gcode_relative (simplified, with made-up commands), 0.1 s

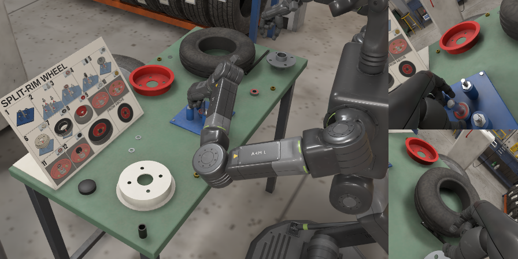R 370 -427 167, 0 0 -100, 100 -1 0, 11, tips 15 28 125, 15 65 125, 6 43 73, -10 40 66, -21 39 60. L 497 -64 55, -1 -16 -99, -100 7 0, 29, tips 14 -18 125, 15 -77 126, 6 -45 78, -10 -41 66, -21 -40 59. Base. Camera 92 984 940, 29 -69 -66, -92 -38 0

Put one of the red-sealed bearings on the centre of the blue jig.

T1 G91 G1 X0.0 Y0.0 Z0.0 A0.0 B0.0 C0.0 S10.5
T2 G91 G1 X-1.1 Y13.0 Z15.6 A0.3 B0.1 C0.2 S27.3
T2 M100 (middle) 0.0 0.3 -1.1
